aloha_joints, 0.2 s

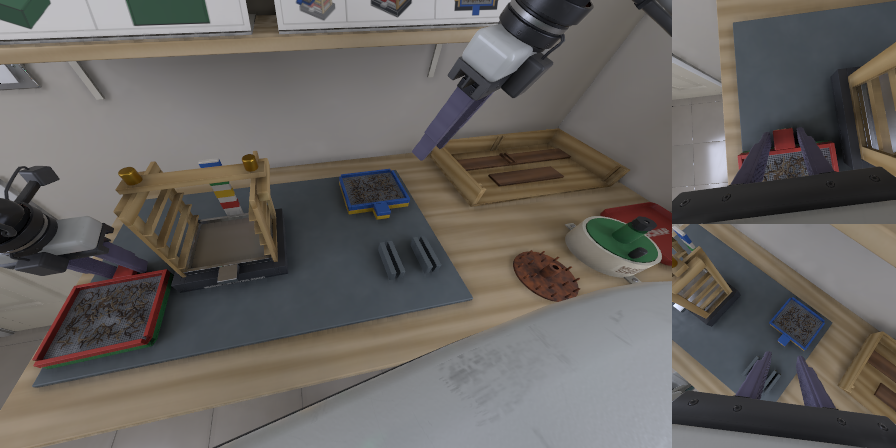R joints 105 71 -71 117 -79 99 28, 422 -299 248, 32 12 -94, 36 -93 0, 46. L joints 107 60 -115 106 -94 67 -141, 505 308 42, 24 -3 -97, -12 -99 0, 48. Torso joints 367. Base. Camera 143 -26 453, 61 -22 -76, -33 -94 0
[1.862, 1.050, -1.999, 1.843, -1.634, 1.174, -2.459, 0.38, 1.835, 1.239, -1.236, 2.042, -1.374, 1.736, 0.485, 0.36, 0.367, 0.000, 0.000, 0.000]

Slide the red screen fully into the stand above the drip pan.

[1.861, 1.050, -1.999, 1.843, -1.635, 1.174, -2.459, 0.20, 1.835, 1.239, -1.236, 2.042, -1.374, 1.736, 0.484, 0.36, 0.367, 0.000, 0.000, 0.000]
